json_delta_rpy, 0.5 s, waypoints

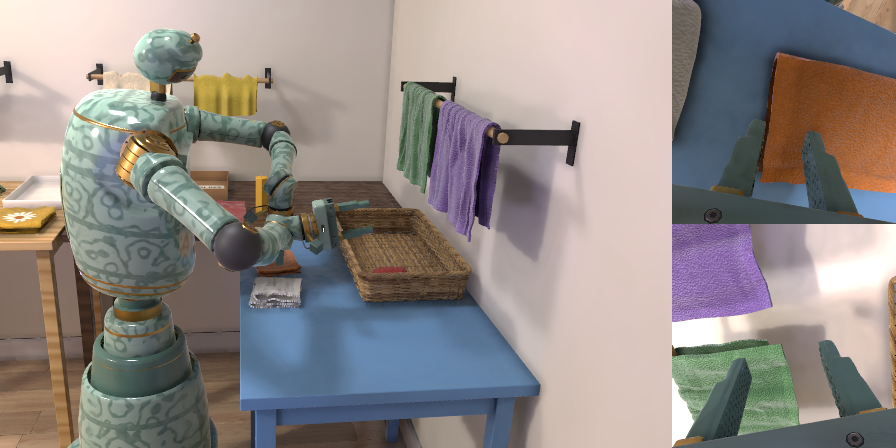R 565 -207 239, 99 -1 17, 17 1 -99, 55. L 376 18 50, -2 9 -100, -11 99 10, 31. Base. Camera 253 -1606 715, 16 93 -33, 99 -16 4

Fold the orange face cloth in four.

{"right": {"position": {"x": -0.2, "y": 0.1, "z": -0.8}}, "left": {"position": {"x": -1.0, "y": 0.3, "z": -30.5}}, "base": {"forward": 0.0, "left": 0.2, "turn_left": 0.0}}
